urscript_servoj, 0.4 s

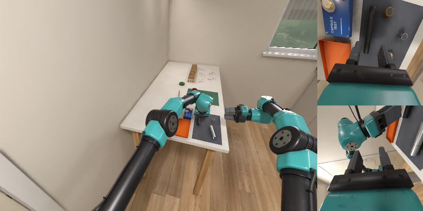R joints 10 64 39 60 91 158, 799 -200 178, 1 99 -15, 10 -15 -98, 44. L joints -14 76 36 150 -53 24, 864 -58 72, 40 -1 -92, -2 -100 0, 45. Camera 54 24 717, 78 22 -59, 27 -96 0
servoj([0.1658, 1.1234, 0.6842, 1.0449, 1.5904, 2.7591]) # right
rq_move(135) # right
servoj([-0.2523, 1.3273, 0.6201, 2.6217, -0.9224, 0.4249]) # left
rq_move(132) # left

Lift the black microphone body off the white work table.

servoj([0.1658, 1.1222, 0.6867, 1.0454, 1.5881, 2.7580]) # right
servoj([-0.2391, 1.3617, 0.5731, 2.6288, -0.9263, 0.4037]) # left
rq_move(153) # left
